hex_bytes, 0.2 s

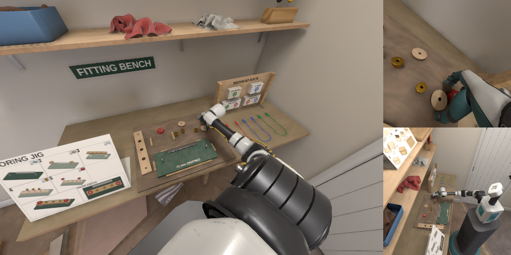R 90 642 638, 0 100 0, -33 0 94, 74, tips 15 2 124, 24 91 125, 6 91 125, -10 41 66, -21 39 59. Base. Head -42 46. Camera 699, 0 73 69, 100 0 0

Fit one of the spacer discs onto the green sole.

7F77FD8668008008005307FF83F8008017C38007FE7BD803800800800800800800800800800800800
